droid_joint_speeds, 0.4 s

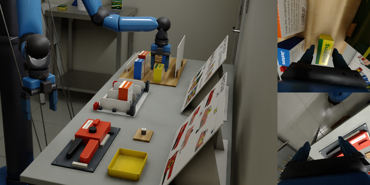R joints 59 8 104 0 -111 -31, 281 -557 125, 0 -1 -100, 48 88 0, 94. L joints -1 22 74 0 -96 -89, 569 206 71, 0 0 -100, 100 0 0, 60. Torso joints 817. Base. Camera 805 -1631 683, -17 91 -38, 98 20 6

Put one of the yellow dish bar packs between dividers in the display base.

[0.00, 0.00, 0.00, 0.00, 0.00, 0.00, 0.00, 0.00, -0.01, 0.01, -0.01, 0.00, 0.00, 0.58, 0.000, 0.000, 0.000, 0.000]
